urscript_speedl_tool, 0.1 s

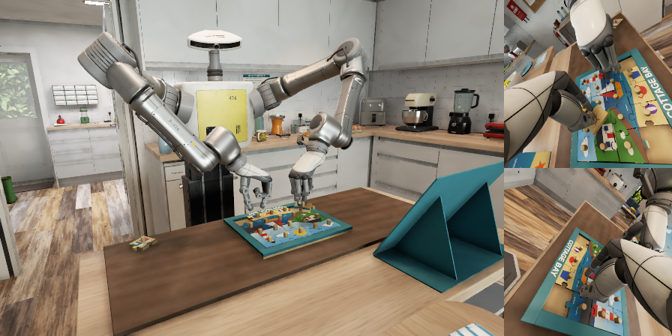R 6 331 865, 1 100 0, 92 -1 38, 11, tips 15 31 135, 16 70 136, 7 47 80, -11 44 71. L 142 314 853, 4 100 1, 68 -4 73, 0, tips 16 -37 134, 18 -61 136, 7 -48 74, -11 -45 65. Base. Camera 412, -1 24 97, 100 3 0

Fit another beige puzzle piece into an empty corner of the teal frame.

speedl(in_tool([0.028, -0.279, 0.003, -0.01, 0.03, -0.16]), a=5) # right
rq_move(228) # right
set_thumb([0.000, 0.000, 0.000]) # right
set_index([0.000, 0.000, 0.000]) # right
set_middle([0.000, 0.000, 0.000]) # right
set_ring([0.000, 0.000, 0.000]) # right
speedl(in_tool([0.255, -0.142, -0.003, -0.01, -0.01, -1.43]), a=5) # left
rq_move(255) # left
set_thumb([0.000, 0.000, 0.000]) # left
set_index([0.000, 0.000, 0.000]) # left
set_middle([0.000, 0.000, 0.000]) # left
set_ring([0.000, 0.000, 0.000]) # left
set_base([0.000, 0.000, 0.00])
